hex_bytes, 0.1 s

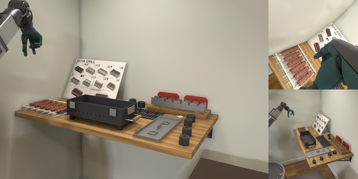R -513 90 1269, 0 100 0, 8 0 100, 48, tips 15 2 122, 15 92 122, 6 37 87, -9 32 78, -18 32 71. Base. Camera 427, 1 20 98, 100 -3 0

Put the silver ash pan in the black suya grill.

6E27E185A7FE8058299488088488008057C38097FC7F97F18047FC7F0800800800800800800
